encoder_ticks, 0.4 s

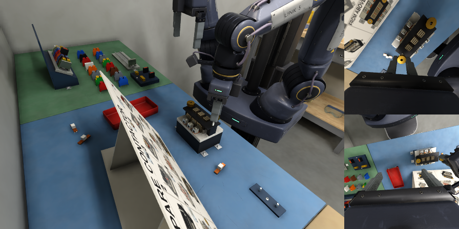R joints -27 13 11 85 -18 96 53, 369 -91 292, 0 0 -100, 25 97 0, 110. L joints -46 25 -31 97 -7 67 134, 430 107 141, 0 0 -100, -92 -40 0, 23. Torso joints 462. Camera 834 342 479, -55 -56 -61, -74 67 5
1741,2192,2176,3009,1842,3138,2650,110,1522,2334,1701,3154,1966,2811,3575,23,462

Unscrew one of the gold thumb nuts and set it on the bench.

1677,2273,2109,3057,1848,3013,3197,57,1687,2353,1782,3104,1931,2803,3074,20,462
